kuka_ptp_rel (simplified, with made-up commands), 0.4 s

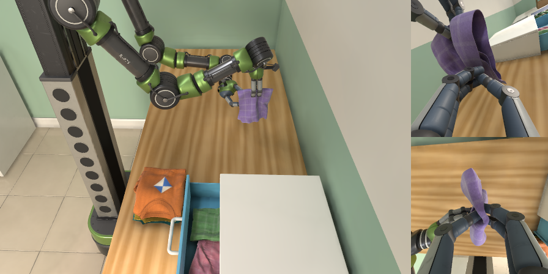R joints -10 28 88 43 -101 110, 624 -45 1053, 8 6 -99, 5 -100 -6, 0, tips 0 -4 141, 12 8 145, -12 8 145. L joints -2 9 76 65 -89 -30, 585 -6 969, 54 -84 -8, -72 -41 -56, 0, tips 0 1 144, 12 0 146, -12 -1 146. Torso joints 723. Base. Camera 470 -1089 1765, -3 74 -67, 100 3 -1

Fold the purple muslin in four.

L: PTP_REL {A1 0.27, A2 -0.36, A3 0.50, A4 -0.02, A5 -0.30, A6 0.01}
L: GRIP(0.6)
L: SET_thumb({thumb_x 0.0, thumb_y 16.1, thumb_z 7.4})
L: SET_index({index_x 0.0, index_y -15.4, index_z 5.5})
L: SET_middle({middle_x 0.0, middle_y -15.5, middle_z 5.4})
